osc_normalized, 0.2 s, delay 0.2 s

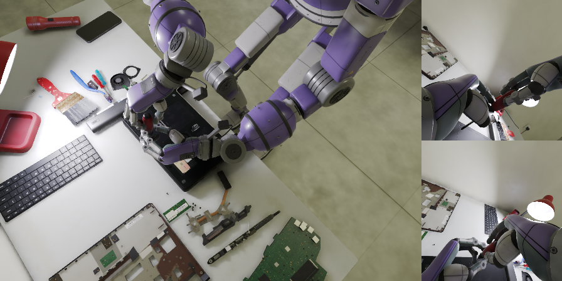R 490 -8 151, 3 3 -100, 91 -40 2, 18, tips 15 32 123, 24 63 124, 7 66 125, -11 43 55. L 497 -13 107, 21 -98 -2, -98 -21 -5, 10, tips 15 -30 124, 21 -54 126, 4 -54 125, -10 -35 99. Base. Camera 655 340 788, -35 -30 -89, -76 65 8

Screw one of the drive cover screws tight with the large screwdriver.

[-0.005, -0.012, 0.008, -0.035, -0.014, 0.696, 0.24, 0.000, 0.000, 0.000, 0.000, 0.006, 0.002, 0.000, -0.008, 0.000, -0.005, -0.008, 0.018, 0.000, 0.000, 0.000, 0.000, 0.000, 0.000, 0.80, 0.000, 0.000, 0.000, 0.000, 0.000, 0.000, 0.000, 0.000, 0.000, 0.000, 0.000, 0.000, 0.000, 0.000, 0.000]
